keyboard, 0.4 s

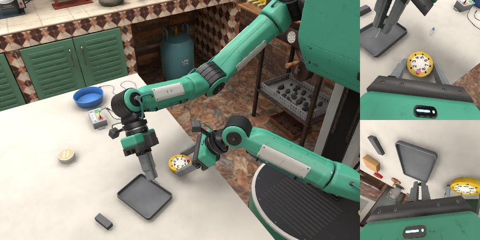R -108 627 551, 28 76 -59, 38 47 79, 8. L -23 669 633, -72 68 13, 18 0 98, 69. Camera 686, -3 62 78, 100 5 0

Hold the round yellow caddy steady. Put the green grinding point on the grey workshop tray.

R> a12 f8 s15 i7 e20 l16 x1 L> x4
